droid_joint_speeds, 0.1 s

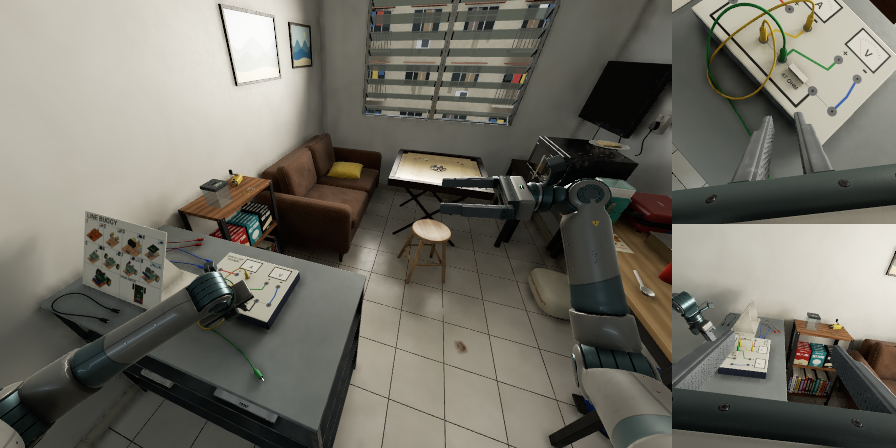R joints 34 41 11 97 -74 81 -42, 647 -343 473, 46 88 -16, 89 -46 2, 128. L joints 41 41 -55 116 31 -93 -91, 613 245 119, 45 9 -89, 49 -86 16, 28. Torso joints 846. Base. Camera 143 -10 767, 81 -8 -59, -10 -99 0

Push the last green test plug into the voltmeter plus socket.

[0.00, 0.00, 0.00, 0.00, 0.00, 0.00, 0.00, 0.00, -0.04, 0.06, 0.25, -0.02, 0.75, -0.05, 0.04, 0.78, 0.000, 0.000, 0.000, 0.00]
